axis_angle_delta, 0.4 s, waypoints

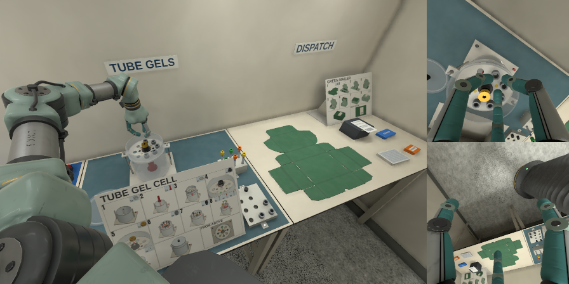R 308 -460 1345, 0 0 -100, 0 100 0, 142, tips 0 -82 147, 71 41 147, -71 41 147. L 462 666 1062, 10 13 -99, 90 41 14, 22, tips 0 16 147, 16 -9 147, -20 -12 146. Base. Head 33 40. Camera 96 47 1550, 64 41 -65, 54 -84 0

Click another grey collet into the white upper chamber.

right position: 0.0 0.0 0.0; rotation: 0.20 -0.93 -0.30 0.1
left position: -0.3 -0.2 0.0; rotation: -0.03 -0.13 0.99 4.7; gripper: 0.7; thumb: 0.0 -0.8 0.0; index: -0.8 0.5 -0.1; middle: 0.6 0.4 0.0
base: 0.0 0.0 0.0
